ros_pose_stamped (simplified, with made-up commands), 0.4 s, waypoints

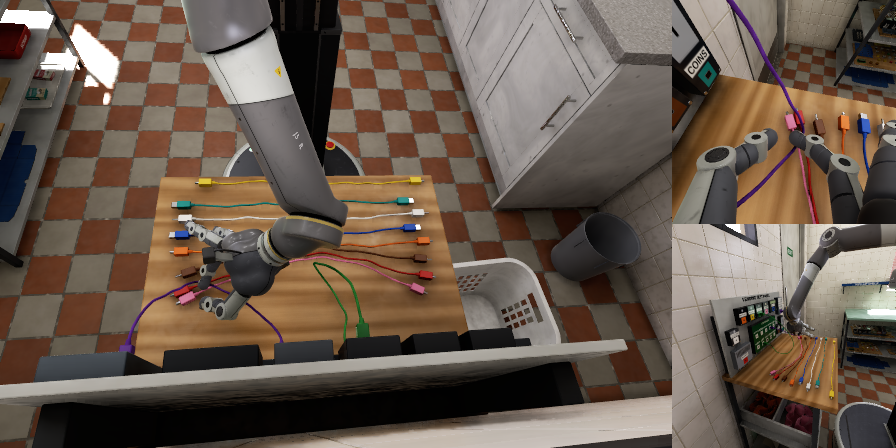R 617 -241 862, 7 -68 -73, -100 -10 0, 15, tips 0 -21 176, 30 125 157, 0 17 178, -30 124 157. Camera 863 -119 1565, -45 17 -88, 16 98 11
pose: {position: {x: 0.6167, y: -0.2412, z: 0.8616}, orientation: {x: 0.688, y: -0.624, z: 0.274, w: 0.249}}
gripper: {position: 0.0146}
thumb: {thumb_x: 0.0000, thumb_y: -0.0208, thumb_z: 0.1758}
index: {index_x: 0.0303, index_y: 0.1248, index_z: 0.1570}
middle: {middle_x: 0.0000, middle_y: 0.0171, middle_z: 0.1783}
ring: {ring_x: -0.0303, ring_y: 0.1245, ring_z: 0.1565}

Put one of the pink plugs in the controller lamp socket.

pose: {position: {x: 0.6084, y: -0.2746, z: 0.8468}, orientation: {x: 0.689, y: -0.620, z: 0.253, w: 0.277}}
gripper: {position: 0.0004}
thumb: {thumb_x: 0.0000, thumb_y: -0.0136, thumb_z: 0.1757}
index: {index_x: 0.0303, index_y: 0.1245, index_z: 0.1565}
middle: {middle_x: 0.0000, middle_y: 0.0086, middle_z: 0.1782}
ring: {ring_x: -0.0303, ring_y: 0.1246, ring_z: 0.1564}
